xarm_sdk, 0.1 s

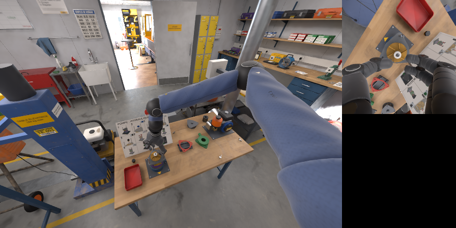R 578 113 207, 4 11 -99, 53 84 11, 28, tips 0 -26 158, 15 24 160, -15 24 160. Base. Camera 143 -2 879, 77 1 -64, 2 -100 0
arm.set_servo_cartesian([578.4, 113.4, 207.3, 173.4, -1.5, 148.2])
arm.set_gripper_position(157)
arm.move_thumb(0.0, -26.4, 158.1)
arm.move_index(15.2, 24.2, 160.3)
arm.move_middle(-15.2, 24.3, 159.9)
base.move(0.0, 0.0, 0.0)

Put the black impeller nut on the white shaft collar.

arm.set_servo_cartesian([580.1, 113.4, 210.9, 173.5, -1.5, 148.2])
arm.set_gripper_position(156)
arm.move_thumb(0.0, -26.3, 158.1)
arm.move_index(15.2, 24.4, 160.2)
arm.move_middle(-15.2, 23.9, 159.8)
